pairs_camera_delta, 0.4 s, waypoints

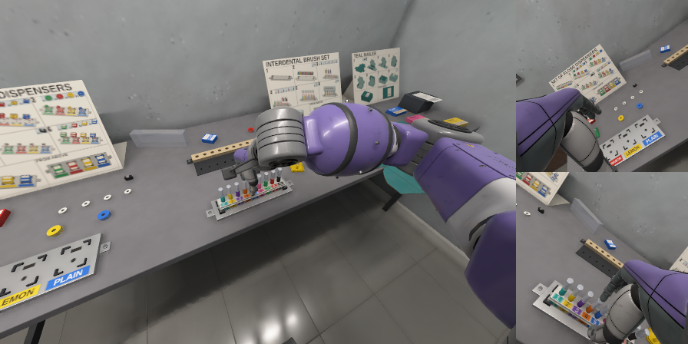R -27 29 447, 0 71 70, -43 -64 64, 26, tips 15 19 124, 15 75 126, 6 44 74, -10 41 66. L -439 80 87, 0 71 70, 43 63 -64, 96, tips 15 12 123, 21 -106 124, 4 -106 125, -13 -107 122. Base. Head -25 45. Camera 441, 0 -71 -70

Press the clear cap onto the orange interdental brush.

R: position x=-4 y=-7 z=+5 rotation rx=-0.2 ry=+0.1 rz=-0.1 grip=-6 thumb thumb_x=+0 thumb_y=+4 thumb_z=+0 index index_x=+0 index_y=-5 index_z=-1 middle middle_x=+0 middle_y=+0 middle_z=+0 ring ring_x=+0 ring_y=+0 ring_z=+0 | L: position x=+0 y=+0 z=+0 | base forward=+0 left=+0 turn_left=+0.0 | head pan=+0.1 tilt=+0.0
